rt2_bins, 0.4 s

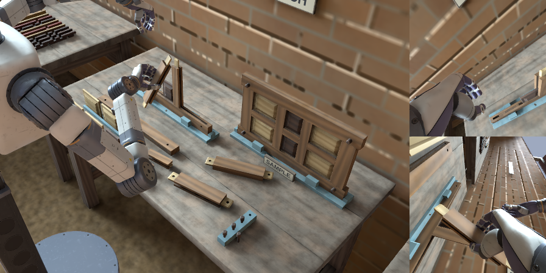R 562 10 221, 87 -17 -47, 24 96 11, 28, tips 14 25 124, 21 69 125, 4 67 125, -12 65 122, -27 66 109. L 670 190 339, 0 0 -100, -100 0 0, 20, tips 15 -29 124, 21 -64 125, 4 -64 125, -12 -65 121, -28 -67 109. Base. Camera -209 -1052 1098, 52 54 -66, 72 -69 1

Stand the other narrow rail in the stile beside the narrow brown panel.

0 160 179 149 94 95 163 220 128 128 128 128 128 128 128 128 128 128 128 128 128 128 128 128 128 128 128 128 128 202 128 128 128 128 128 128 128 128 128 128 128 128 128 128 128 128 128 128
